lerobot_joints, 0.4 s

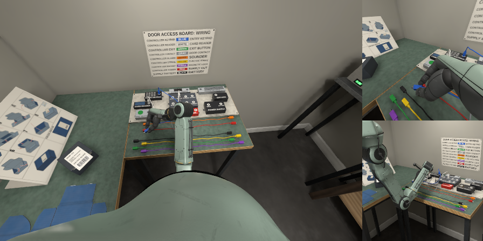R joints -14 14 114 46 -101 5, 478 294 932, -43 43 -79, 73 68 -3, 4, tips 19 36 149, 22 64 151, 8 55 75, -13 52 67. Torso joints 596. Base. Head 14 53. Camera 102 17 1568, 58 14 -80, 23 -97 0
{"j1.pos": -13.6, "j2.pos": 14.4, "j3.pos": 113.6, "j4.pos": 46.2, "j5.pos": -101.1, "j6.pos": 4.7, "grip.pos": 3, "thumb_x.pos": 18.8, "thumb_y.pos": 36.3, "thumb_z.pos": 149.5, "index_x.pos": 22.4, "index_y.pos": 63.8, "index_z.pos": 150.8, "middle_x.pos": 8.2, "middle_y.pos": 54.6, "middle_z.pos": 75.2, "ring_x.pos": -13.5, "ring_y.pos": 52.3, "ring_z.pos": 66.9, "t1.pos": 595.7, "forward.pos": 0.0, "left.pos": 0.0, "turn_left.pos": 0.0, "pan.pos": 13.5, "tilt.pos": 53.0}

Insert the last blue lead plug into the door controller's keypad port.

{"j1.pos": -17.1, "j2.pos": 22.0, "j3.pos": 113.2, "j4.pos": 31.4, "j5.pos": -104.3, "j6.pos": -2.0, "grip.pos": 0, "thumb_x.pos": 22.0, "thumb_y.pos": 58.5, "thumb_z.pos": 142.5, "index_x.pos": 25.5, "index_y.pos": 43.2, "index_z.pos": 142.7, "middle_x.pos": 8.2, "middle_y.pos": 54.0, "middle_z.pos": 75.8, "ring_x.pos": -13.4, "ring_y.pos": 52.1, "ring_z.pos": 67.3, "t1.pos": 595.7, "forward.pos": 0.0, "left.pos": 0.0, "turn_left.pos": 0.0, "pan.pos": 13.4, "tilt.pos": 53.1}
